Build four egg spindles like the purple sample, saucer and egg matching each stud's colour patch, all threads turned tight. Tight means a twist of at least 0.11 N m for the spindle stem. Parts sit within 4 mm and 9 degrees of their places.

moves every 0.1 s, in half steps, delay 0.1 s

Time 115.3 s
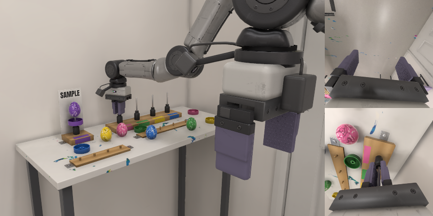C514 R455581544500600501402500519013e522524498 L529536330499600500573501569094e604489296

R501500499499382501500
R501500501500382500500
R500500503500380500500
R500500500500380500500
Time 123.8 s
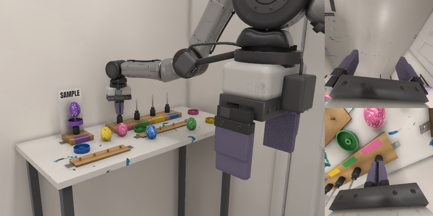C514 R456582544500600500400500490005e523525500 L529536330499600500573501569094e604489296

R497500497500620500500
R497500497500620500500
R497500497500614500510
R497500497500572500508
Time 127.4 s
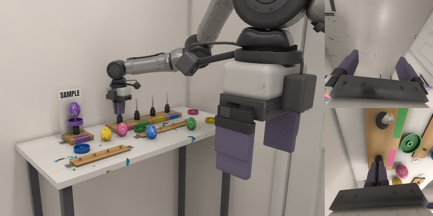C514 R456582544500600500569500428005e533518526 L529536330499600500573501569094e604489296

R499500499500622500500
R499500499500622500500
R499500499500622500500e483520443
R499500499500622500500
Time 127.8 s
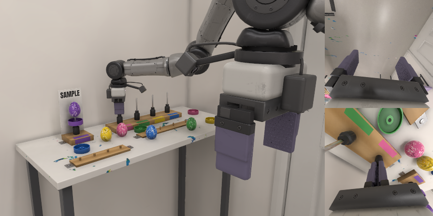C514 R456582544500600500498500400005e532522519 L529536330499600500573501569094e604489296

R499500499500622500500
R499500499500620500500
R499500499500620500500
R499500499500622500500
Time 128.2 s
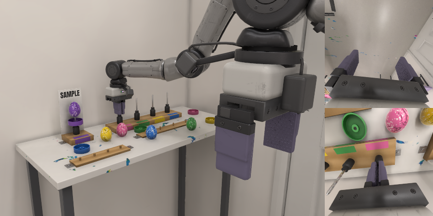C514 R456582544500600500415500447005e527525505 L529536330499600500573501569094e604489296

R499500499500622500500
R499500499500622500500
R499500499500622500500
R499500499500622500500
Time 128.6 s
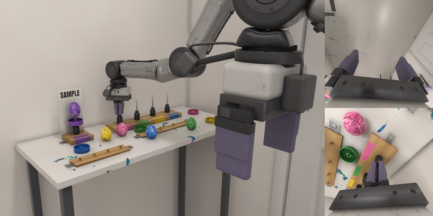C514 R456582544500600500406500533005e520524495 L529536330499600500573501569094e604489296

R499500499500614500520
R499500499500572500500
R499500499500528500500
hold
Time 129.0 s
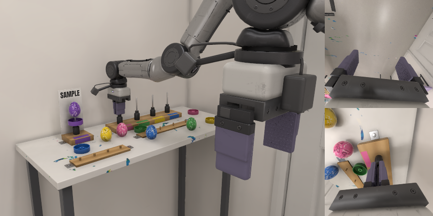C514 R456582544500600500437500577015e515522490 L529536330499600500573501569094e604489296

hold
hold
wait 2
R500500500500450500500
R500500500500400500500
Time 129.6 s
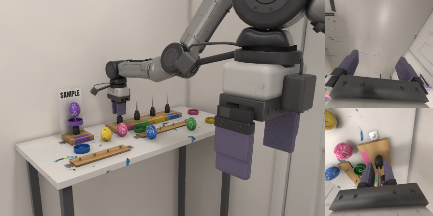C514 R455582544500600500434500575025e516523491 L529536330499600500573501569094e604489296

R503502503500382500500
R501502501500382500500
R500502500500380500500
R500500500500380500500
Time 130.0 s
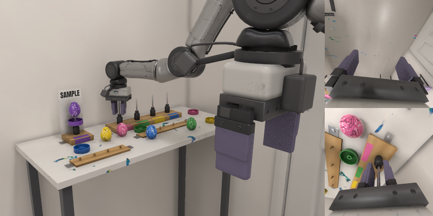C514 R456582544500600500400500497025e524525500 L529536330499600500573501569094e604489296

R500500500500382500500
R500500500499380501500
R500500500499382501500
R501500501500382500500
